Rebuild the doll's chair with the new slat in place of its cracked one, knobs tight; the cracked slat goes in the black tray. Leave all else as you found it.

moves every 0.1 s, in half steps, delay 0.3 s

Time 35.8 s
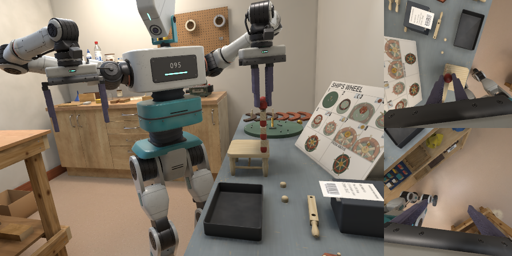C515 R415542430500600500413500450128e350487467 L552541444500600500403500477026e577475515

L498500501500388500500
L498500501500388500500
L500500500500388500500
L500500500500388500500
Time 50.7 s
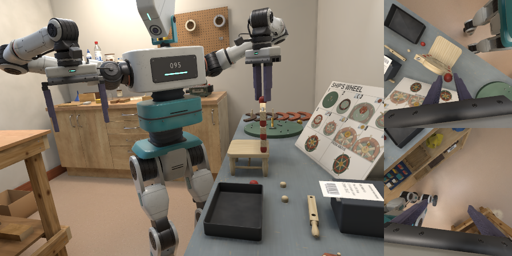C515 R415542430500600500413500450128e350487467 L559541471500600500467500594036e592481539

L500500500502616499500
L500500500500614500500e502510495
L500500500500614500500
L500500500500614500500
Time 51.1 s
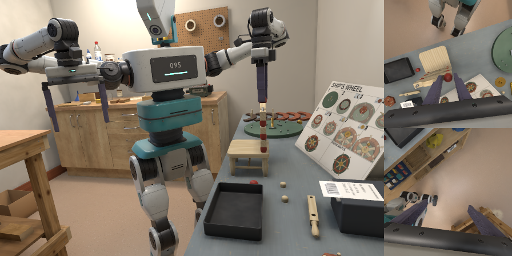C515 R415542430500600500413500450128e350487467 L559541471500600500551500586036e593484538

L500500500500606500464
L500500500500566500500e499502498
hold
L500500500500504500500
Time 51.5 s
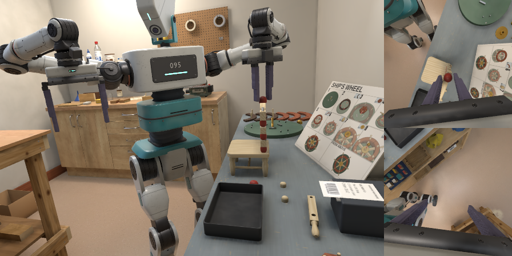C515 R415542430500600500413500450128e350487467 L559541471500600500596500527036e594487537

L500500500
hold
hold
hold
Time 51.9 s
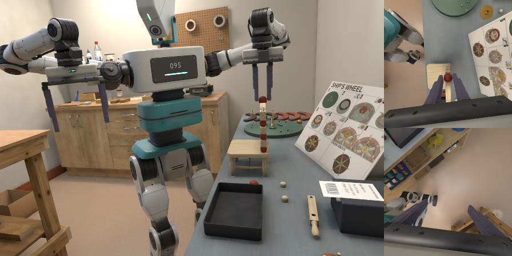C515 R415542430500600500413500450128e350487467 L559541471500600500599500487026e594488537

L500500500500452500500
L500500500500404500500
L500500500500386500500
L500500500500386500500e496482504
L500500500500386500500
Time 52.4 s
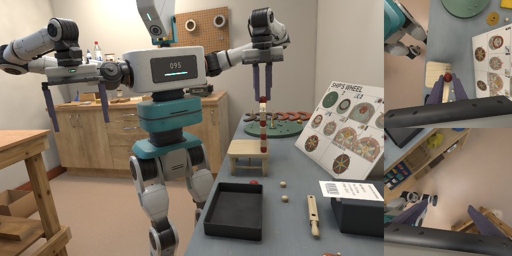C515 R415542430500600500413500450128e350487467 L559541471500600500599500512026e594487537

L500500500500386500500
L500500500500386500500e496482504
L500500500500386500500
L500500500500386500500
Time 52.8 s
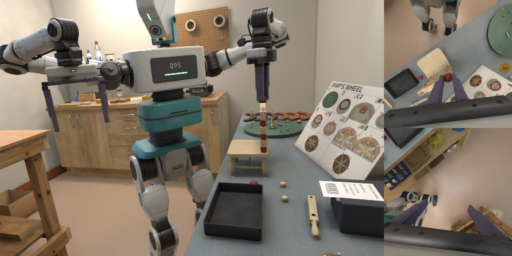C515 R415542430500600500413500450128e350487467 L559541471500600500564500577026e593484538

L500500500500386500500
L500500500500386500500e493482504
L500500500500386500500
L500500500500386500500
